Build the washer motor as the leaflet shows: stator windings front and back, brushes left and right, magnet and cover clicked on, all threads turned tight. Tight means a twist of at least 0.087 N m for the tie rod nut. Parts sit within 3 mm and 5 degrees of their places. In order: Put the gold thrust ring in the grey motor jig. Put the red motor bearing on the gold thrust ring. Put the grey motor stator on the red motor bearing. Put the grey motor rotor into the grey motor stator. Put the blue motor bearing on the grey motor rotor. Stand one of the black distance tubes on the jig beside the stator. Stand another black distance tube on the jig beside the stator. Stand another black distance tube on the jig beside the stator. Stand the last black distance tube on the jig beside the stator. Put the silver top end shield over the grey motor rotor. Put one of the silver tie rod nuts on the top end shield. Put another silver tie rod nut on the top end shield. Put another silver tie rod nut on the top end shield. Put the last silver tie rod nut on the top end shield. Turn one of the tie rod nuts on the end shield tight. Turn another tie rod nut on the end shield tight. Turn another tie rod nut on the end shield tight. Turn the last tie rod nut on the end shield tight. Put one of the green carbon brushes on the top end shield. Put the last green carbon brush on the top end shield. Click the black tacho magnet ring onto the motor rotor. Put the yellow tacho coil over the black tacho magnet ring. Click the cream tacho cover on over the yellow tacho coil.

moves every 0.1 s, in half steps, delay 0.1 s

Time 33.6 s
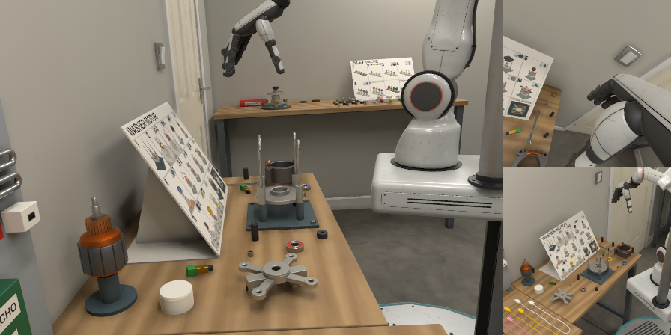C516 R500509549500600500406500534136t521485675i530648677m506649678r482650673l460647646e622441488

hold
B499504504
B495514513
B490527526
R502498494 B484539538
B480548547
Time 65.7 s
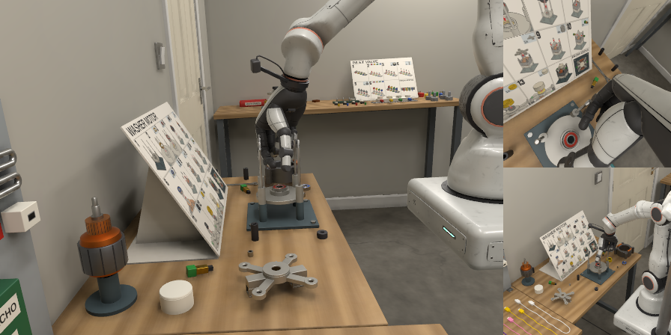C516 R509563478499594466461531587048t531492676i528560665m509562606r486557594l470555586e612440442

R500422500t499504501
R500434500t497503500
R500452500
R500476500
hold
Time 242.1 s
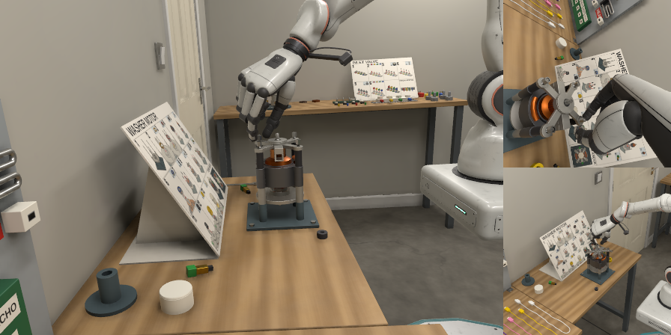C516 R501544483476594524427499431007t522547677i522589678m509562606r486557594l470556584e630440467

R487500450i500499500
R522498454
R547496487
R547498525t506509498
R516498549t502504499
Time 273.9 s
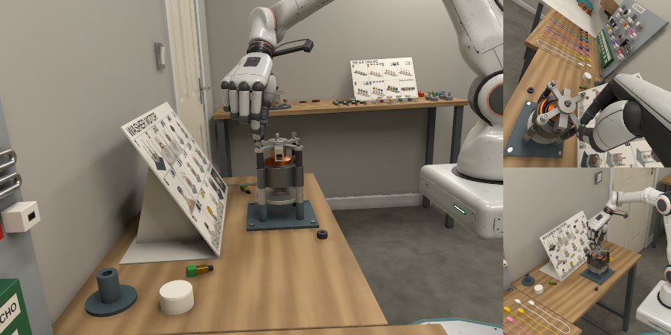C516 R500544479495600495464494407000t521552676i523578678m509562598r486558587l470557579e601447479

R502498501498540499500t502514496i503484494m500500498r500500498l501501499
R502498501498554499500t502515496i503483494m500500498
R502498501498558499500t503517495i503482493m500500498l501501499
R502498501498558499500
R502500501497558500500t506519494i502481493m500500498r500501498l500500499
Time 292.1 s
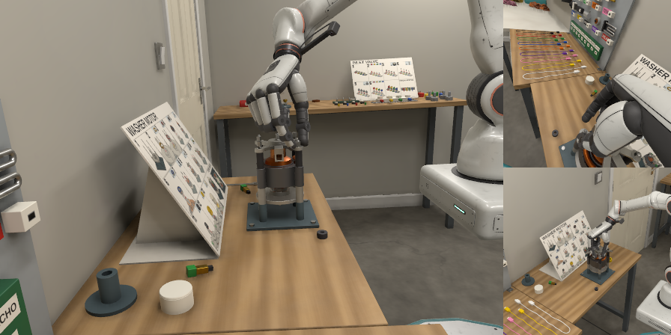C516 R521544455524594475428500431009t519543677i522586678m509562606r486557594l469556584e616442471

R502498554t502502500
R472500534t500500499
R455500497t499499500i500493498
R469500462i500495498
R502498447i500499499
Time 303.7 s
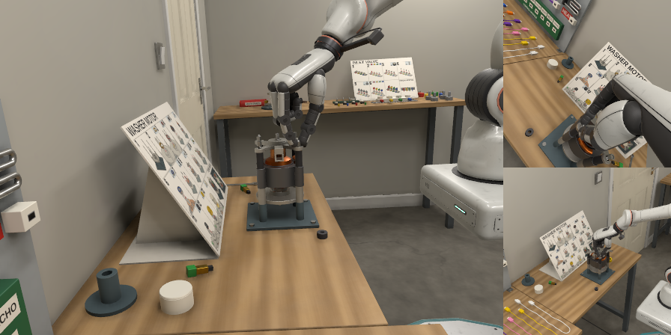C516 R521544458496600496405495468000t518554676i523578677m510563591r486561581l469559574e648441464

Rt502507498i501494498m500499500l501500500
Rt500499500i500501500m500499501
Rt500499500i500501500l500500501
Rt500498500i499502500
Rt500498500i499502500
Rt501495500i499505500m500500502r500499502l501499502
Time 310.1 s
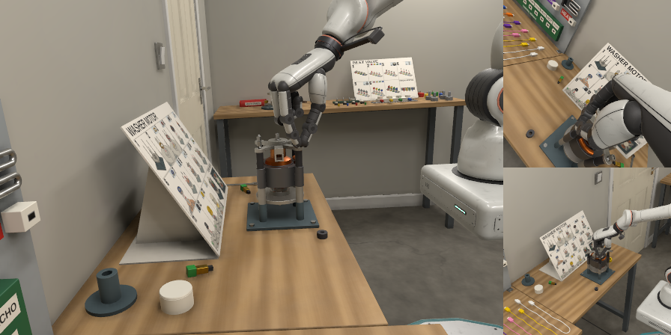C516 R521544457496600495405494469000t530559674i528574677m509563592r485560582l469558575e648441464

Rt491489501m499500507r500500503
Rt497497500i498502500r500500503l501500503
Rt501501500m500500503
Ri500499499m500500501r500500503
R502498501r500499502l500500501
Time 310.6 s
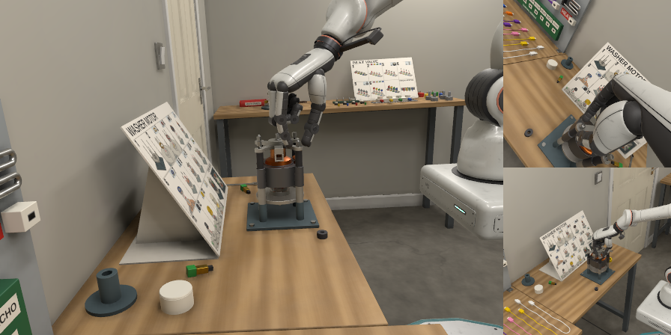C516 R521544458495600496405494468009t520545677i522587679m509562605r485558592l470556584e648441464

hold
R502498501502484501500
R500498500502464501500
R500500500502454501500
R500500500502446501500
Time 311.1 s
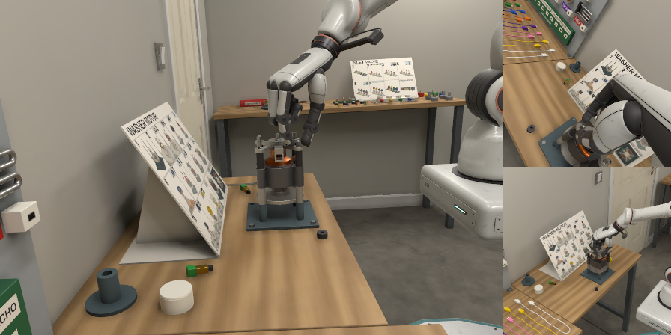C516 R521544458495600496412494453007t521546677i522586678m509562606r486557594l469556584e646440464

R500500500502436501500
R500500500502428501500
R500500500502424501500
R502500501502440501500
R500502503500472500500
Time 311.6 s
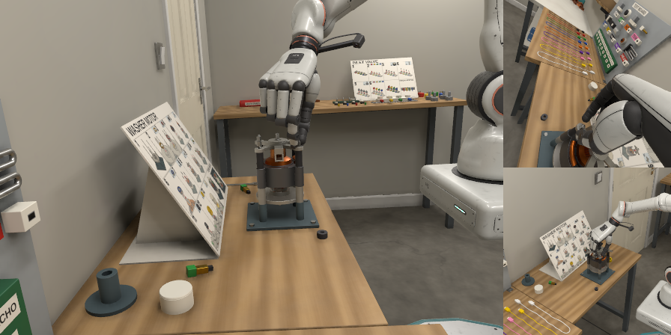C516 R521544457494600496457494410007t521546677i522586678m509562606r486557594l469556584e628440468

R502500501
R502498501500500497500
hold
hold
hold
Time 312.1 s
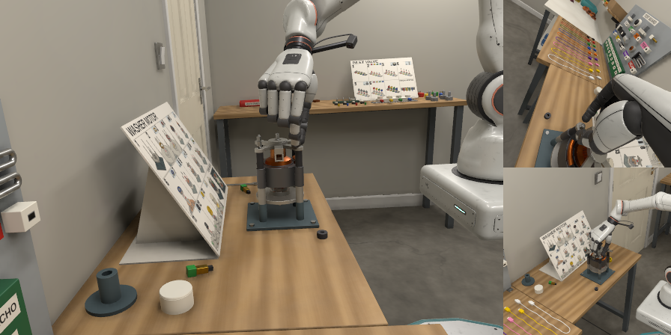C516 R521544458495600496463495407007t521546677i522586678m509562606r486557594l469556584e624440469

hold
hold
hold
R500500500
R500502500
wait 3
Rt500506500i500497501
hold
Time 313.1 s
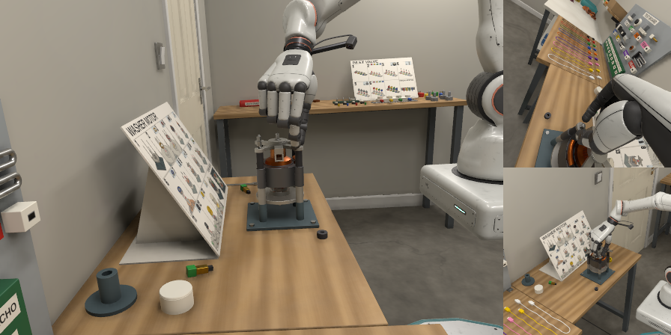C516 R521544458495600496463495407007t521546677i522586678m509562606r486557594l469556584e623441469

Rt500506500i500495500
Rt500501499i501493499
Ri501494500
Rt500503499i500499500
Rt501510498i501495498m500500498r500500498l501500499
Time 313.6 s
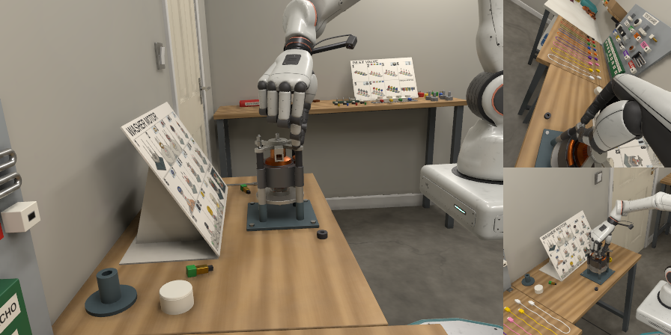C516 R521544458495600496463495407000t521550677i523580679m509562606r486557594l469556584e623441469

Rm500500496r500501497l501500498
Ri501494498r500501497l501500497
Rt501509498i501493498m500500496r500501497l500500497
Rt501510497i501492497r500500497
Rt501511497i501491497m500500497l500501498
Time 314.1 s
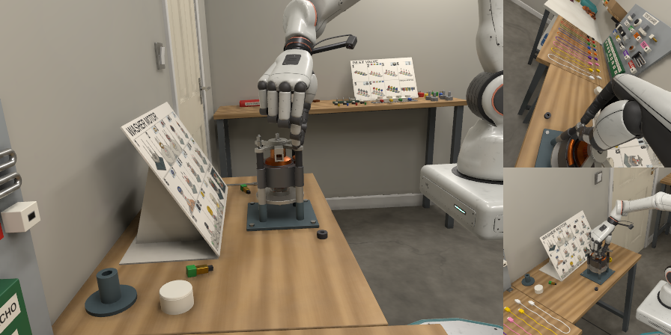C516 R521544458495600496463495407000t521552677i523580678m509562601r486558590l470556581e623441469

Rt501512497i501490497r500501498l501501498
Rt501513496m500500498r500501498
Rt502514496i502489496m500500498r500501498l500500498
R503500500498512499500t502515495i502488495m500500498
R503500500498536499500
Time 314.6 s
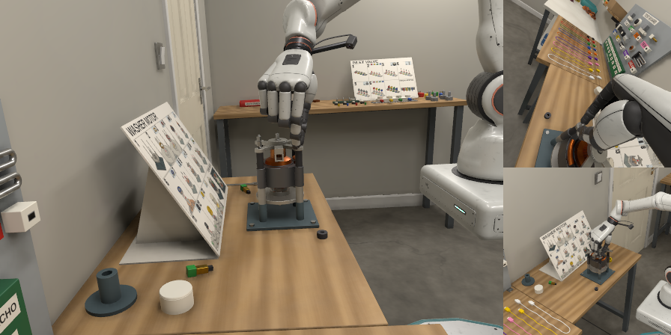C516 R521544458495600496462495408000t521552677i523579678m509562598r486559587l469557578e623441469

R502500501498552499500t502517494i502486495m500500498r500500498
R502498501497556500500i503485495m500500498l501501499
R500498500497558500500t504518494i503484494m500500498r500501498
R500500500498558499500
R502500501498554499500t507520493i502483493m500500498r500501498l500500499
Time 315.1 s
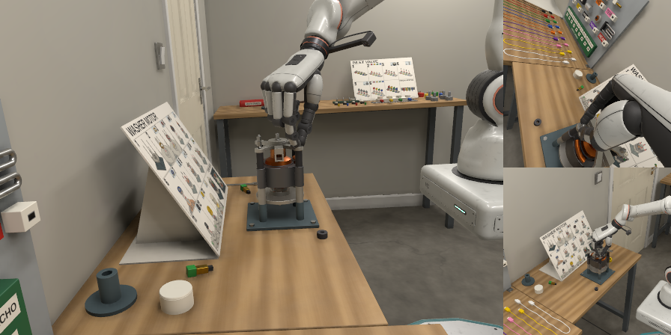C516 R521544458496600496423494437000t518554676i524578678m509563595r486559585l470558577e637440465

R502498501499550502500
R500500503500544500500t510522493i503482493m500500498l500500498
R500500503500526500500t510522492i503480492r499500499
R500498500
R500498500502502501500t511524491i503478491m500501498r500501498l501501499
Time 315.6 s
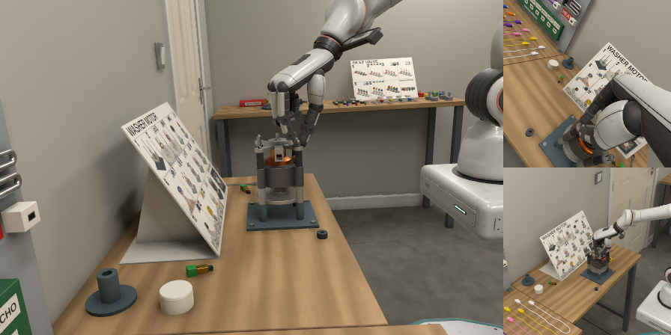C516 R521544458496600495405495468000t517554676i523578678m509563593r486560583l469558575e647441464

hold
Rt511526490i504477490
hold
Rt511528489i504475489m500500498r499501498l500500499
hold
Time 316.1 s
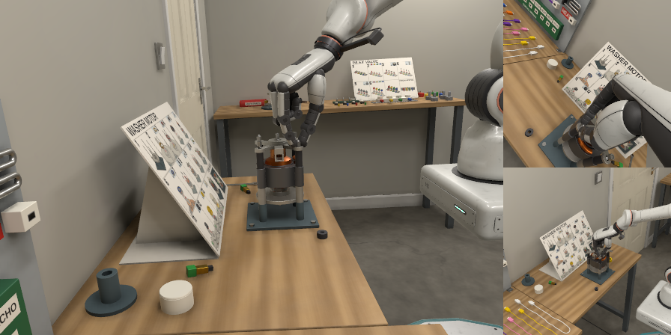C516 R521544458496600496405495469000t518554676i523578677m509564591r486561581l469559574e648441464

R499500502
hold
hold
Rt508522493i503481493
Rt503507498i501494498
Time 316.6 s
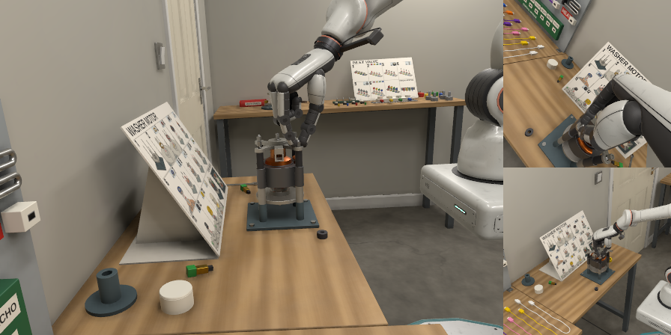C516 R521544458496600496405495468000t519554676i523578677m509564590r485561580l469559573e648441464

Rt500499500i500501500
Rt500499500i500501500
Rt500499500i499502500
Rt500498500i499502500
R502500501t501495500i499505500m500499502r500499502l500499502
Rt502495500i499506500m500501505r500500505l501498505
Rt503496500m500498509r500499506l501499504
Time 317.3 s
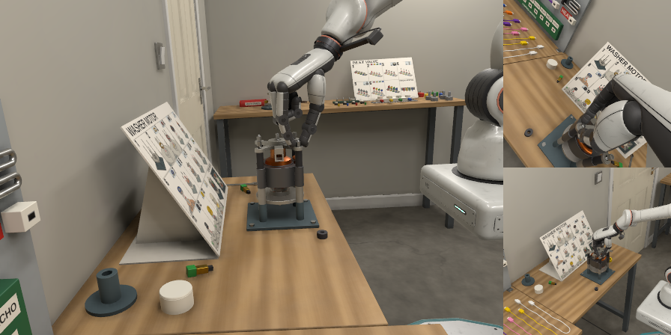C516 R521544458496600496405495469002t518549676i523581678m509564590r485561580l469559573e648441464

Rt502499500m500499505r500499504l501498508
Rm500497507r501496506
Rt500501500m500498506r500498506l501499506
R500498500500496500500m499499505r500498505
R500498500502478501500i501500500m499501503r500500503
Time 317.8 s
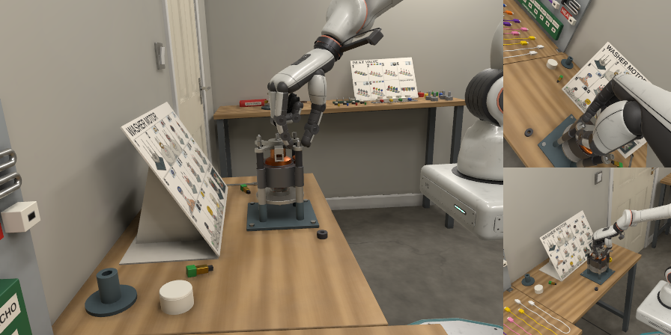C516 R521544458496600496405495469006t521546676i522587678m509560601r486557590l469555583e648441464

R500498500502460501500m499501502r500500502
R499498502502452501500m499501502
R499498502502442501500
R502500501502434501500
R500500500502428501500
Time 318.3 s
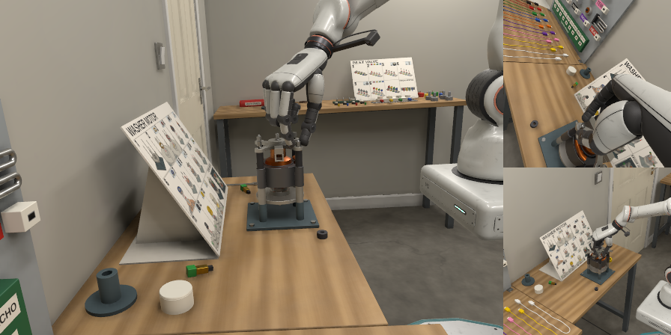C516 R521544458495600497423494436006t521546676i523587678m508561605r486557593l470556585e639440465

R500500500502426501500
R502502501500450500500
R500502503498480499500
R502500501
hold
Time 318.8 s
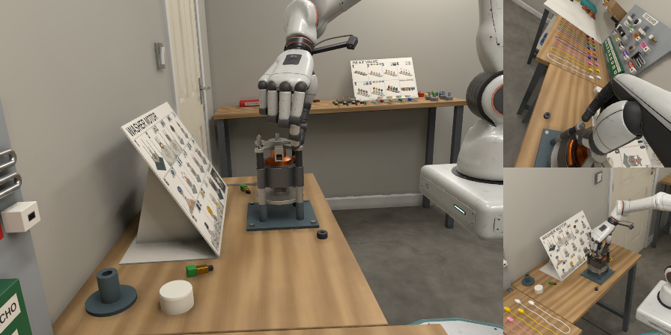C516 R520544458494600496464494407006t521546676i523587678m508561605r486557593l470556585e623441469

hold
Rm499500500
Rt500501500
Rt500505500i501497500
hold
Rt500504500i501497500
Rt500499500i501497500
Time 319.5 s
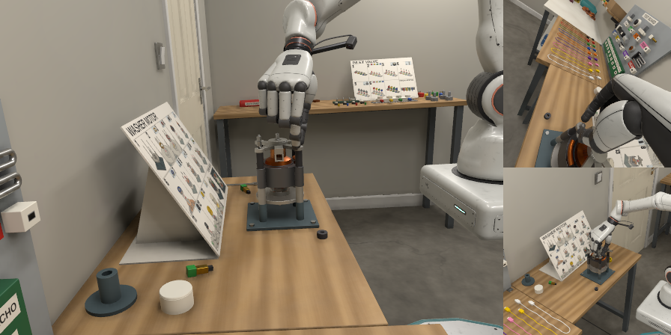C516 R521544458495600496463494407002t521550677i524585678m507561605r486557593l470556585e623441469

Ri501497500
Ri500497500
Ri500497500
Ri499497500
Rt500503499i499498499
Rt501507498i500495498m501500498r500500498l500500498
Rt501508498i500495498m501500497r500501497l500500497
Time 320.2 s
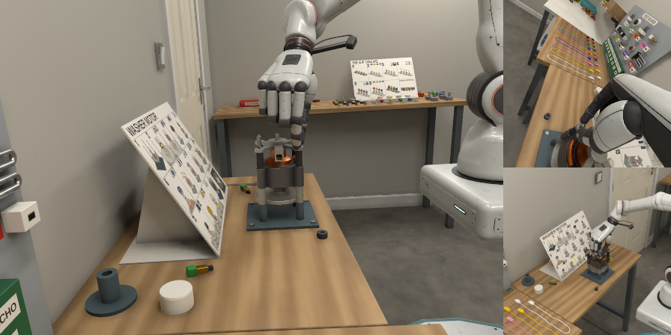C516 R521544458495600496463494407000t521550676i524580678m507561605r486557593l470556585e623441469

Ri500494498m501500496r500501496l501501497
Rt501508498i501493498m501500496r500501497l501501497
Rt501508498i500492497m501500496r500500497
Rt501509498i500491497l500500498
Rt501510497i501490496m500500498r500501498l500500498
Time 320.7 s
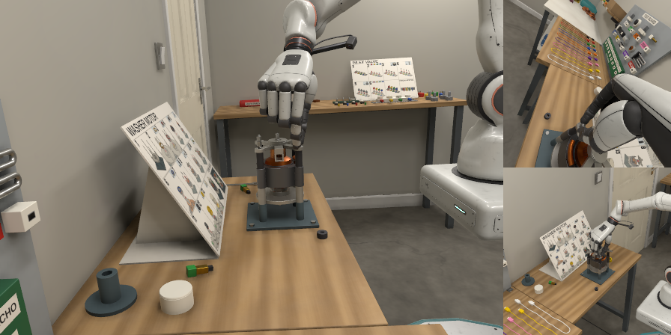C516 R521544458495600496463494407000t521552676i523579678m509562599r486558588l470557580e623441469

Rt502511497i502489497m500500498r500501498
Rt502512496i502488496
R502500501500502500500t502513496i502487496m500500498r499500498l500501499
R502500501500520500500t502515496i502486495
R502498501498542499500t502515495i502485494m500501498r500501498l501501499
R502500501498554499500t503516495i503484494l501500499
R500500503498558499500t504517494i503483493m500500498l501500499
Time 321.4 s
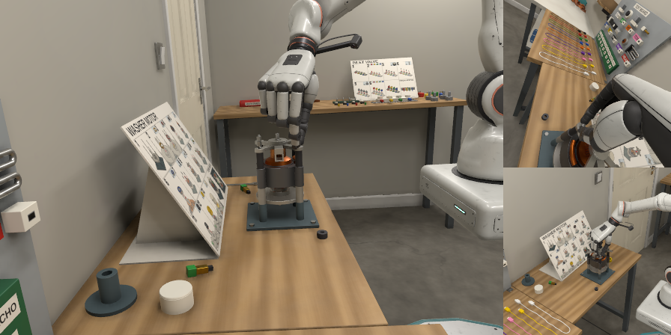C516 R521544458496600496449494414000t519552676i523579678m509562596r486559585l469558577e628440468

R502498501498558499500t504519494r500500498l500500499
R502500501497556500500i502482493m500500498l500500499
R503498500497554500500t505520493i503482493r499501498l500500499
R503498500500550500500
R502498501500540500500t507522492i504480492m500500498l501501499
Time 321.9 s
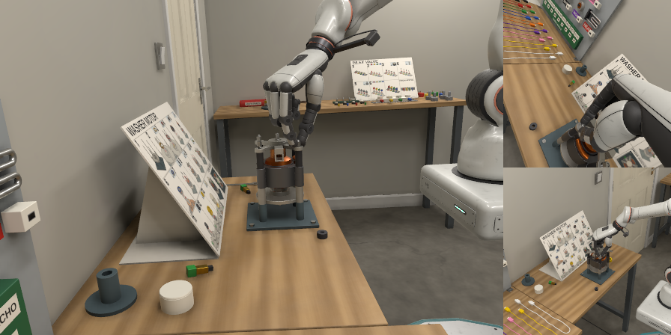C516 R521544458496600495413494452000t518553676i523578677m509563593r486559583l469558576e643440464

R502498501500520500500
Rt507523492i503478491r500501498l501501498
R500498500502500501500t508524491i503477490m500501499
hold
Rt509526490i503476489m500501498r500501499l500500499
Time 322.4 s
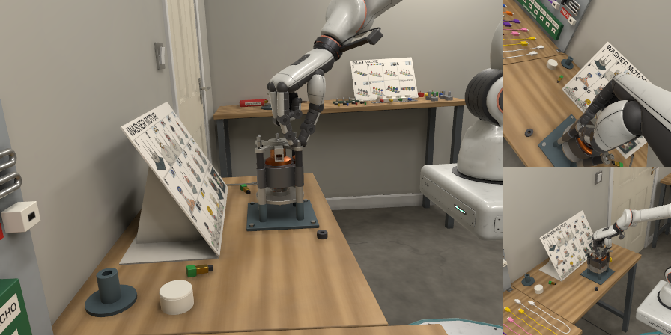C516 R521544458496600496405494469000t517553675i525577677m509563591r486560581l469559574e648441464

Rt505516495i499485494m500500499r500500499
Rt500502499i498497499m500499500r500499500l500500501
Rt499499500i498501500m500499501r500500501l501500501
Rt500498500i500501500
R502500501t501498500i500502500
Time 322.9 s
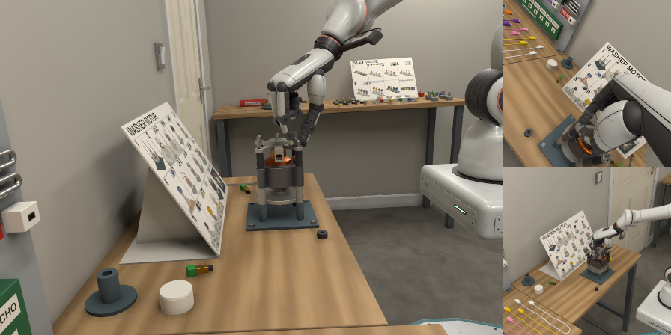C516 R521544458495600496405494469000t517552676i526579678m509563591r486560581l469559574e648441464

Rt501498500i500502500
Rt501497500i500504500
hold
Rt502498500i499503500m500499505r500499502l501498503
Ri498503500m500500508l500498505
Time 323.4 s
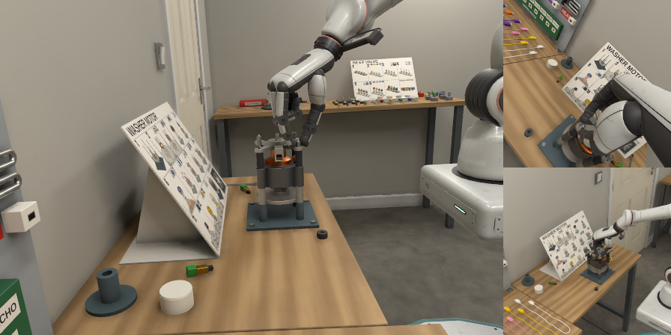C516 R521544458495600496405494469004t518548676i526583678m509563591r486561581l469559574e648441464

Rt502499501i497503501m500499510r500496506l500499505
R500498500t502499501i498502501m500500507r500496506l500500505
R500498500500492500500m500499505r500497505
R502498501502474501500m500500503r500500503l500500502
R502498501502460501500t501500500i499500499m500500503r500500503l500500502
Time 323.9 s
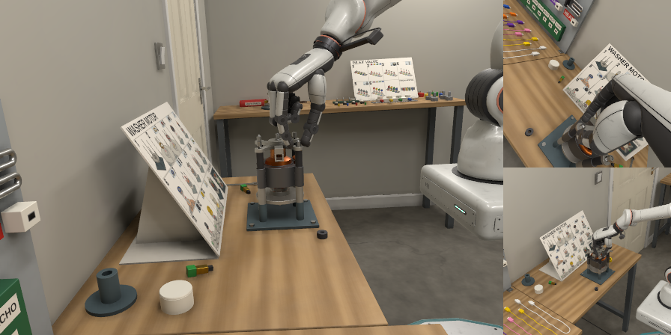C516 R521544458495600496407494464006t521546677i523586679m509562603r486556589l469557581e647441464

R500498500502450501500
R500500500502440501500r500500502l501499501
R500500500502432501500r500501502l501499501
R500500500502426501500
R499500502502428501500l501499501
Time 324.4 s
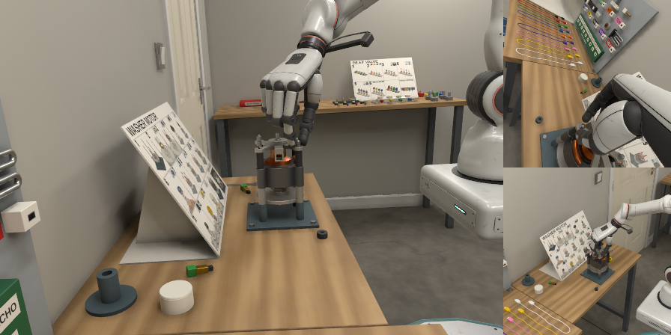C516 R521544458495600497440494420006t521546677i522586678m509562605r486556593l470556583e634440466

R500502503500456500500
R502502501
hold
hold
hold
hold
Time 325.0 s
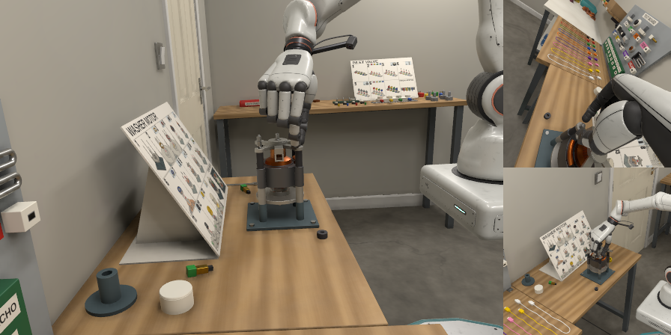C516 R521544458495600496463494407006t521546677i522586678m509562605r486557593l470556584e623441469

R502500501
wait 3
R502498501500520500500
R502498501498542499500
R504496501498552499500
R502498501498548499500
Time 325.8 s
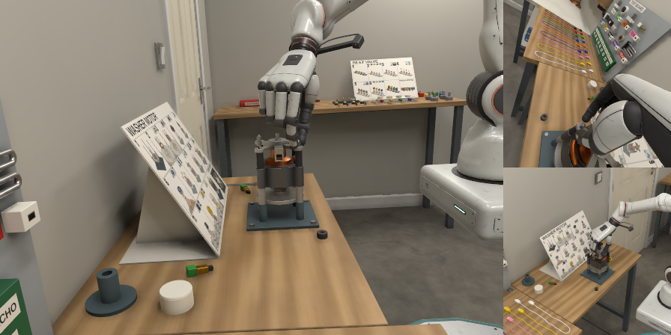C516 R521544458496600496445494417006t521546677i522586678m509562605r486557593l470556584e627440468

R502498501499528502500
R502500501499510502500
hold
hold
Rt500505500i500497501
hold
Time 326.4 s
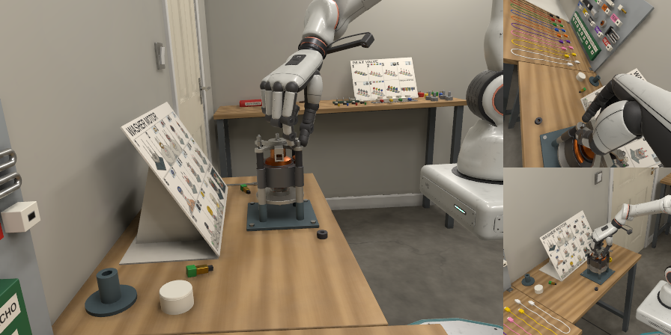C516 R521544458495600495431493428006t521546677i522586678m509562605r486557593l470556584e635440466

Rt500505500i501495500
Rt500499500i501493500
Rt500499500
Rt501507498i501493498m500500499r500501499l500500499
Ri501494497m500500497r500501497l500500498
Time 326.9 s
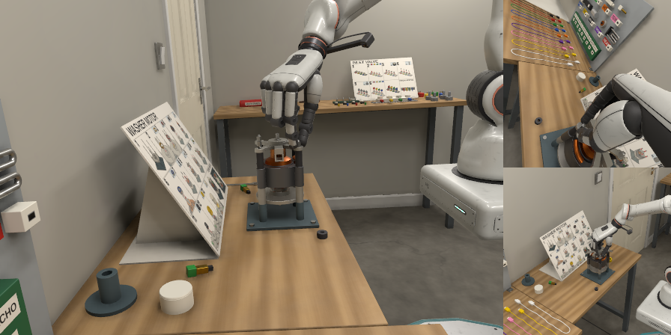C516 R521544458495600495431493428001t521549677i523581679m509562605r486557593l470556584e635440466

Rt500509498i501493497m500500496l500500497
Rt500509498i501492497m500500496r499501497l500501497
Rt501510498i502490497m500500497r499501497
Ri502489497m500500497l500501498
Rt501511497i502488496m500500497r500500498
